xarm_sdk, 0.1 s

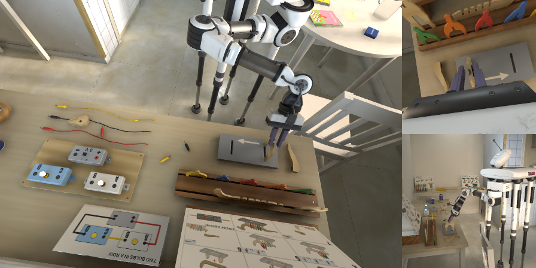R 628 -205 843, 45 -26 -85, -51 -86 0, 20. Base. Camera 774 -615 1432, -41 25 -88, 38 92 8
arm.set_servo_cartesian([627.9, -205.3, 843.2, -179.8, -31.4, -30.5])
arm.set_gripper_position(158)
base.move(0.0, 0.0, 0.0)

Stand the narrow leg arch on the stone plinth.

arm.set_servo_cartesian([642.2, -204.6, 875.3, -179.6, -30.7, -35.5])
arm.set_gripper_position(312)
base.move(-0.1, -0.1, 0.0)
